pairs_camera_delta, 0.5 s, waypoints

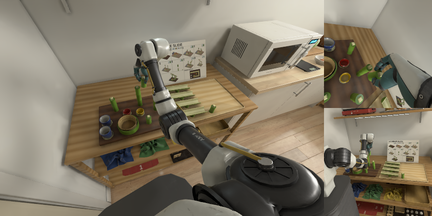R -108 -156 691, -1 66 75, -80 -46 39, 23, tips 16 26 124, 23 63 125, 6 66 126, -10 43 56, -22 42 51. Base. Head -29 47. Camera 1450, 1 -66 -75

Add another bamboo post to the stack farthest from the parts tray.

position x=-189 y=+39 z=-19 rotation rx=+0.3 ry=-17.0 rz=-18.9 grip=-15 thumb thumb_x=-2 thumb_y=+10 thumb_z=-3 index index_x=+0 index_y=-1 index_z=+0 middle middle_x=+0 middle_y=-9 middle_z=-3 ring ring_x=+0 ring_y=-1 ring_z=+0 little little_x=+0 little_y=+0 little_z=+0 | base forward=+0 left=+0 turn_left=+0.0
